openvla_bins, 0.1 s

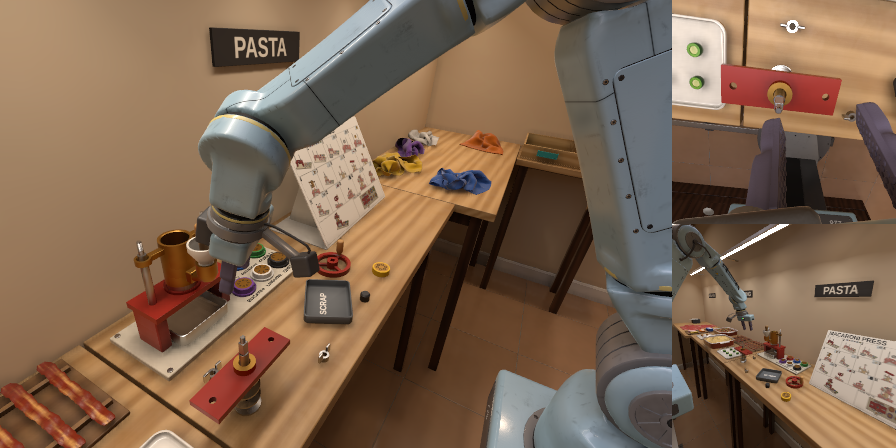R -138 74 460, -28 80 53, 16 -51 85, 44. Base. Camera 528, 7 -87 -48

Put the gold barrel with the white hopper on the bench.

124 119 131 130 118 119 229 128 128 128
